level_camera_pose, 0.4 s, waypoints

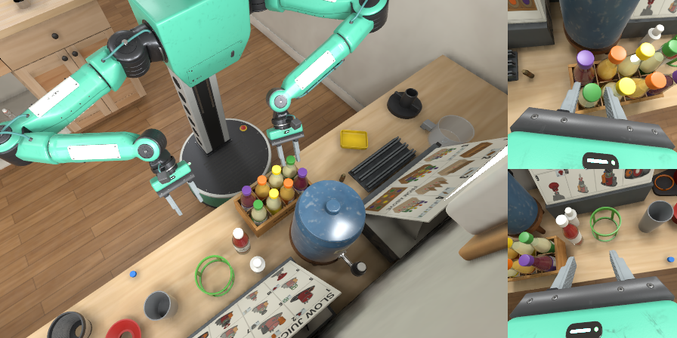R -233 799 323, 35 79 -50, -81 0 -58, 60. L 80 866 504, 19 77 -61, -95 0 -30, 42. Camera 1055, -5 88 48, 100 5 0
R442700331535579450419500442060 L520716376519577439405500470042

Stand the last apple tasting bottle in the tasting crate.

R442700331536579450419500441060 L517702385520577440405501469070
